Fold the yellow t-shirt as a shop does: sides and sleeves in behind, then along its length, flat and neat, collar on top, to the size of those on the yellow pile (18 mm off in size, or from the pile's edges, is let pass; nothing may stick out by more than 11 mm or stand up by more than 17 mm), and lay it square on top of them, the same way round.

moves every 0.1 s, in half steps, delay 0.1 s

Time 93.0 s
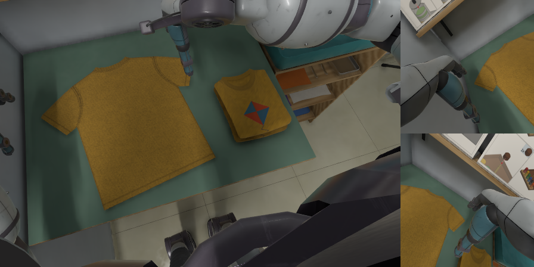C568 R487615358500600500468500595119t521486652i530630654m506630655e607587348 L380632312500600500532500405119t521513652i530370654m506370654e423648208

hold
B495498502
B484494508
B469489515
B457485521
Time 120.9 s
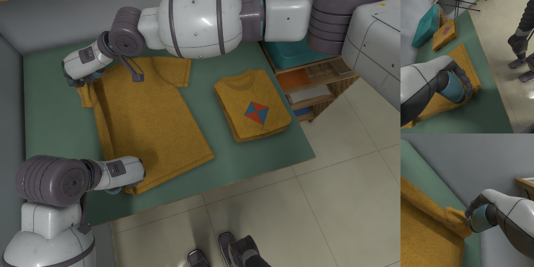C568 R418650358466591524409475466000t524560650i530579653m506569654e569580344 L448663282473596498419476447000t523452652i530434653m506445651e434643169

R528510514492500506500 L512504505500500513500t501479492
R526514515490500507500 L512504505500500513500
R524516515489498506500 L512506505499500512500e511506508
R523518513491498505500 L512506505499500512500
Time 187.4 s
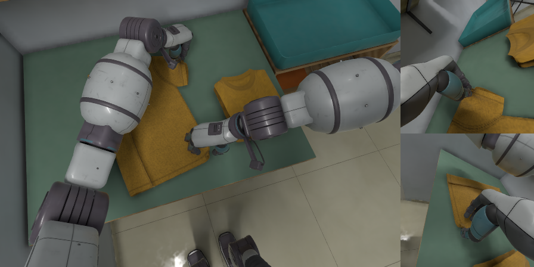C568 R506670308499600500401499515034t521531653i530585655m506585654e640581323 L481667394496599516439510421000t521452654i527435655m506441654e437623258

R501512502501486502500
R499512503499488503500
R498514501
R500518500500498500500
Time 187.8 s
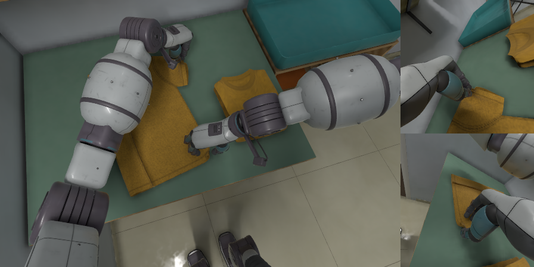C568 R505672309497600501400497506034t521531653i530585655m506585654e639580324 L481667394496599516439510421000t521452654i527435655m506441654e437623258

R502514499
hold
hold
hold
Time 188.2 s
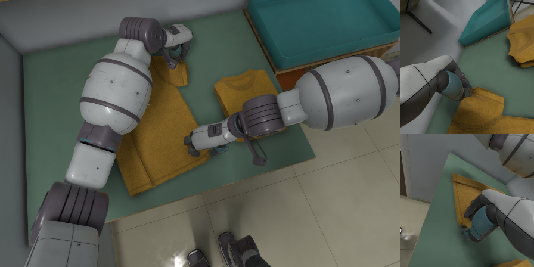C568 R505674309497600501400497506034t521531653i530585655m506585654e638581324 L481667394496599516439510421000t521452654i527435655m506441654e437623258

hold
R500504500t500503500i500497500m500498500
Rt500505500i500494500m500495500
R500506500499500503500
R497506499t500506500i500493500m500495500
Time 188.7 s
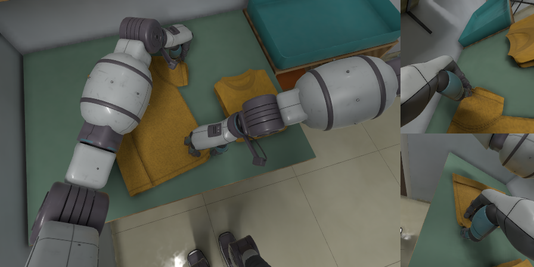C568 R505674309497600500400497506031t521531653i530582655m506582655e638581324 L481667394496599516439510421000t521452654i527435655m506441654e437623258

Ri500493500m500495500
R498508501500500504500t501507500i500493500m500495500
R498508501t501508499i500493499m500495500
Rt501510499i500492499m500495500
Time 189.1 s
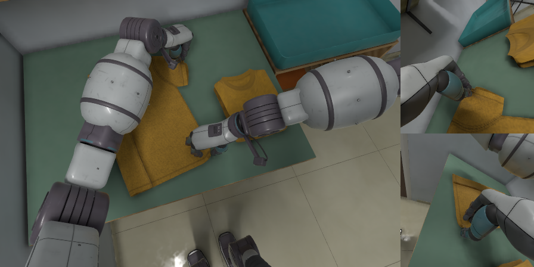C568 R505674309496600500400496506022t520531654i530573655m506575655e639581324 L482667394496599516439510421000t521452654i527435655m506441654e437623258

R496510500500500504500t501510499i500494500m500495500
R494510501501500506500t501510499i500495500m500495500
Rt501512499i500494500m500495500
R495512503501502506500t501513499i500494500m500494500
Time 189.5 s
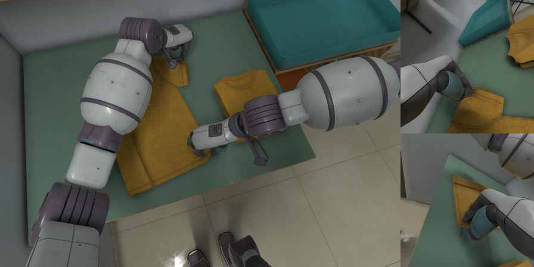C568 R505674308495600500400495506017t520531655i530566655m506570655e639581324 L482667394496599516439510421000t521452654i527435655m506441654e437623258

Rt501515498i500495499m500494500
Rt501517498m500494500
Rt501518498m500495500
R494512501
